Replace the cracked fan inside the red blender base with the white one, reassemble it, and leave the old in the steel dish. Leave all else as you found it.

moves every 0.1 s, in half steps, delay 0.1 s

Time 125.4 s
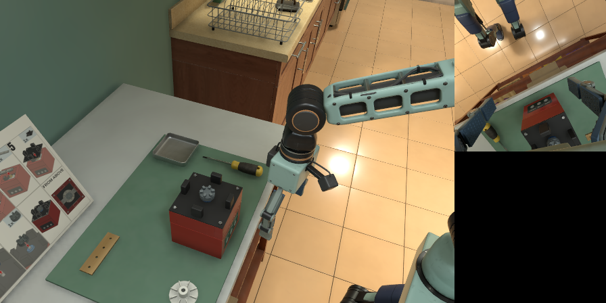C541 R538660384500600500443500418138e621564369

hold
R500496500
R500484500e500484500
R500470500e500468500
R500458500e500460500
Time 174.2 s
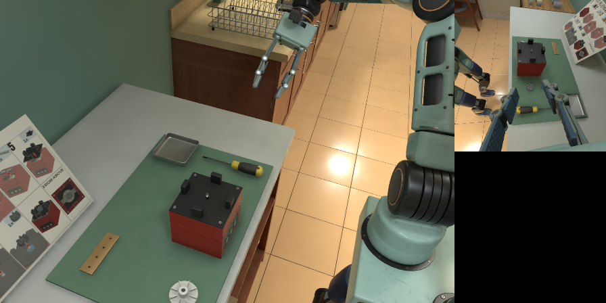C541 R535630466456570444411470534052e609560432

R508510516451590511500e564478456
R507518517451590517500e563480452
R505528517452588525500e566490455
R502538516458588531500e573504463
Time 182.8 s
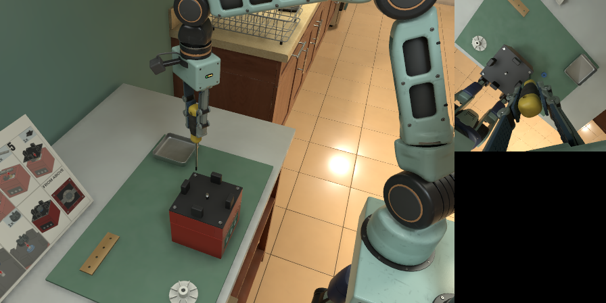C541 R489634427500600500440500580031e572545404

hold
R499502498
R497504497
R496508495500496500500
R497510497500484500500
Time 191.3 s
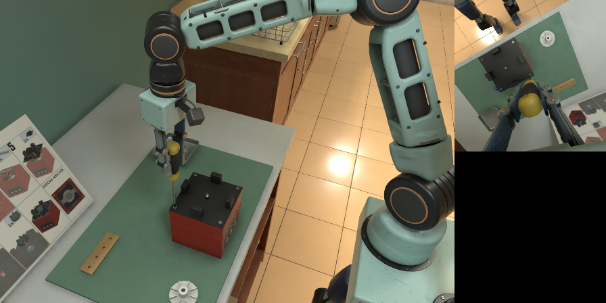C541 R478637399499600500453500412031e564548404

R500510504501406497500
R501510502501406497500
R501508504502406499500
R501508504500406500500
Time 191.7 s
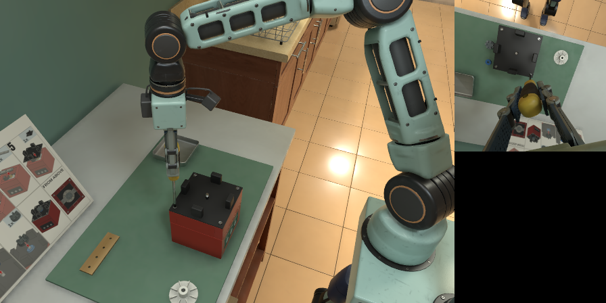C541 R478637399500600500522500402031e563551410

R500510504500406500500
R500510504502406499500
R499508503502408499500
R499508503500436500500
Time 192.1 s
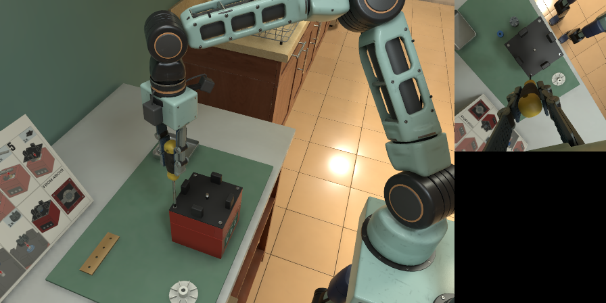C541 R478637399499600500581500441031e563555416

R500508504500466500500
hold
hold
R501496502502500499500
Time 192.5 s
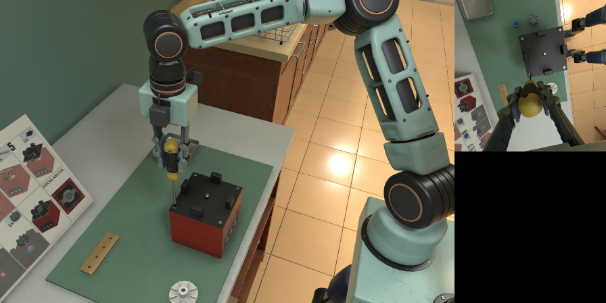C541 R478637399500600499595500469031e563558419

R501486502502502499500
R500480500502516499500
R501480497500534500500
R504474499500566500500e510480477
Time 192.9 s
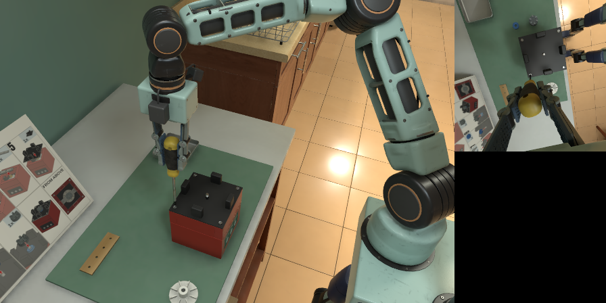C541 R478635399500600500593500464031e563556417

R509466496500594500500e516470464
R517464495500608500500e522462453
R522466491500610500500e527460449
R528472489500610500500e531462447
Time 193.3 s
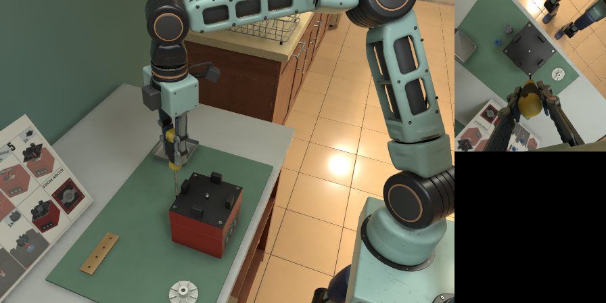C541 R479629399500600500563500422031e566550410

R532480488499608498500
R536486488499608498500
R538492487500608500500
R539498485500608500500
